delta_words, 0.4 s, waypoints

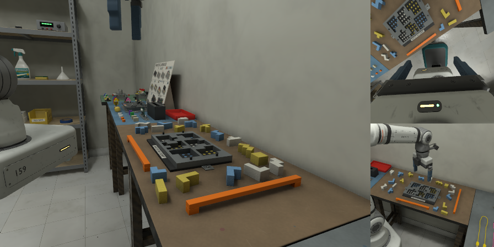R -125 -91 493, 0 100 0, -10 0 -99, 110. Camera 221, 0 22 98, 100 -2 0

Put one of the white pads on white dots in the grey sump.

R right 1 down 9 away 12 ccw 1 close 40
